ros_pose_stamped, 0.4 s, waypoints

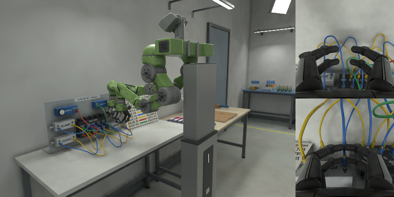R 602 87 173, 4 -1 -100, 0 100 -1, 0, tips 18 -9 131, 18 7 131, -18 11 130, -18 -12 130. L 418 159 171, 0 0 -100, -2 100 0, 26, tips 18 21 131, 18 -21 131, -18 -21 131, -18 21 131. Base. Camera -654 1108 578, 65 -75 -16, -76 -65 -2
right_pose: {position: {x: 0.6021, y: 0.0867, z: 0.1729}, orientation: {x: -0.002, y: 1.000, z: -0.006, w: 0.022}}
right_gripper: {position: 0.0000}
right_thumb: {thumb_x: 0.0184, thumb_y: -0.0087, thumb_z: 0.1314}
right_index: {index_x: 0.0184, index_y: 0.0067, index_z: 0.1312}
right_middle: {middle_x: -0.0184, middle_y: 0.0108, middle_z: 0.1301}
right_ring: {ring_x: -0.0184, ring_y: -0.0117, ring_z: 0.1301}
left_pose: {position: {x: 0.4177, y: 0.1589, z: 0.1705}, orientation: {x: 0.009, y: -1.000, z: -0.002, w: 0.002}}
left_gripper: {position: 0.0265}
left_thumb: {thumb_x: 0.0183, thumb_y: 0.0214, thumb_z: 0.1309}
left_index: {index_x: 0.0184, index_y: -0.0211, index_z: 0.1306}
left_middle: {middle_x: -0.0184, middle_y: -0.0210, middle_z: 0.1307}
left_ring: {ring_x: -0.0184, ring_y: 0.0209, ring_z: 0.1308}
base: {forward: 0.0000, left: 0.0000, turn_left: 0.000}

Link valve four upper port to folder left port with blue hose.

right_pose: {position: {x: 0.6015, y: 0.0860, z: 0.1739}, orientation: {x: -0.002, y: 1.000, z: -0.005, w: 0.023}}
right_gripper: {position: 0.0192}
right_thumb: {thumb_x: 0.0186, thumb_y: -0.0174, thumb_z: 0.1303}
right_index: {index_x: 0.0184, index_y: 0.0183, index_z: 0.1303}
right_middle: {middle_x: -0.0184, middle_y: 0.0183, middle_z: 0.1308}
right_ring: {ring_x: -0.0184, ring_y: -0.0180, ring_z: 0.1308}
left_pose: {position: {x: 0.3885, y: 0.1378, z: 0.1782}, orientation: {x: 0.009, y: -1.000, z: 0.003, w: 0.000}}
left_thumb: {thumb_x: 0.0183, thumb_y: 0.0213, thumb_z: 0.1309}
left_index: {index_x: 0.0184, index_y: -0.0212, index_z: 0.1306}
left_middle: {middle_x: -0.0184, middle_y: -0.0211, middle_z: 0.1306}
left_ring: {ring_x: -0.0184, ring_y: 0.0210, ring_z: 0.1307}
base: {forward: 0.0001, left: 0.0000, turn_left: 0.000}
